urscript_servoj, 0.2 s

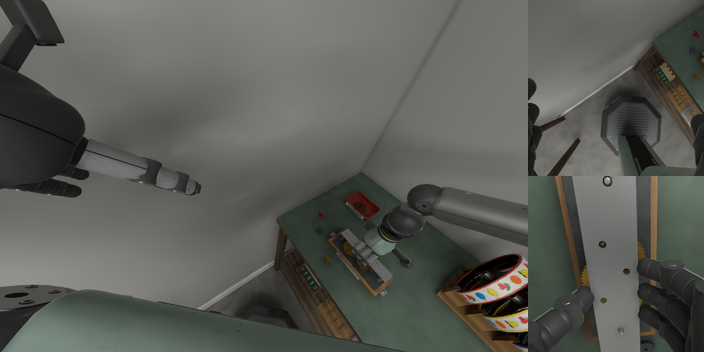R joints 87 62 -113 115 -66 -10 11, 410 -318 93, -3 3 -100, -63 78 4, 36, tips 0 -28 145, 23 26 147, 0 26 147, -23 26 147. L joints 23 132 65 144 -66 67 -82, 244 194 594, 42 0 -91, 0 -100 0, 126, tips 0 76 145, 23 -74 147, 0 -74 147, -23 -74 147. Torso joints 846. Base. Camera 131 11 752, 66 10 -74, 15 -99 0
servoj([1.5098, 1.0846, -1.9706, 2.0023, -1.1575, -0.1686, 0.2006]) # right
rq_move(182) # right
set_thumb([0.000, -0.028, 0.145]) # right
set_index([0.023, 0.026, 0.147]) # right
set_middle([0.000, 0.026, 0.147]) # right
set_ring([-0.023, 0.026, 0.147]) # right
servoj([0.3960, 2.3112, 1.1258, 2.5092, -1.1535, 1.1727, -1.4330]) # left
rq_move(0) # left
set_thumb([0.000, 0.076, 0.145]) # left
set_index([0.023, -0.074, 0.147]) # left
set_middle([0.000, -0.074, 0.147]) # left
set_ring([-0.023, -0.074, 0.147]) # left
set_torso([0.846])
set_base([0.000, 0.000, 0.0000])

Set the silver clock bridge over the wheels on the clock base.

servoj([1.5029, 1.0814, -1.9718, 1.9980, -1.1514, -0.1731, 0.1985]) # right
rq_move(212) # right
set_thumb([0.000, -0.019, 0.143]) # right
set_index([0.023, 0.022, 0.146]) # right
set_middle([0.000, 0.021, 0.146]) # right
set_ring([-0.023, 0.021, 0.146]) # right
set_base([0.000, 0.000, 0.0003])
